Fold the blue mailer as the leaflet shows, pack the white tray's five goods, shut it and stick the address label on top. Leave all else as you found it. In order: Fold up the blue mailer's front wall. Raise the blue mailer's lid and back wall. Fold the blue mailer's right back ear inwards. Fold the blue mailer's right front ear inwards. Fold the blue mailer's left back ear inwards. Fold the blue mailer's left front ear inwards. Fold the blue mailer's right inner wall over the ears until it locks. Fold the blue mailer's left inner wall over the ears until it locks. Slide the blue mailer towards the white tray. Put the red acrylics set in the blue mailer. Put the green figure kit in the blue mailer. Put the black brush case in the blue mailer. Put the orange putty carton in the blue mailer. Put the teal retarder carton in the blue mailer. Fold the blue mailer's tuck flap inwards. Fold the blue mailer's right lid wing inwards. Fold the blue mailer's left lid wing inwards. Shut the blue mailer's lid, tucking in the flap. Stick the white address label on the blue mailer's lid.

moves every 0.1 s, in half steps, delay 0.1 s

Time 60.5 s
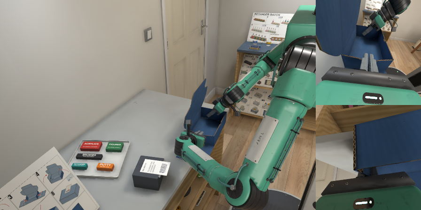C531 R561699547444577532451500413009e657643593 L543692497550532581585501447005e553650372

R501500504500504500497
R501506504
R501512504
R501518504
R501524504502504498505
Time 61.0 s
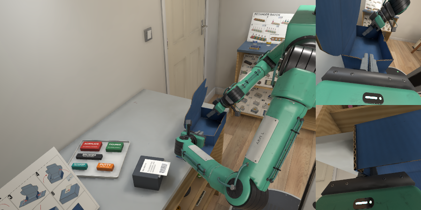C531 R561700547444577531451499413009e658643593 L543692497549532581585501447005e553650372

R501526504
hold
hold
R500530502
R500536502502504498500
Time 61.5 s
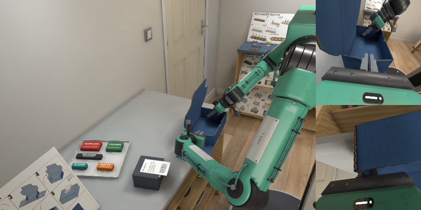C531 R561700547444577531451499413009e658643593 L543692497549532581585501447005e553650372

R501540504509504495500e486512486
R503540507515504492514
R503540507515504494505
hold
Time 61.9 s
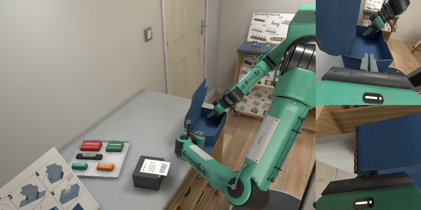C531 R561701547447578533451504413019e655643593 L543692497549532581585501447005e553650372

R499534506
hold
hold
R497530506509506505500
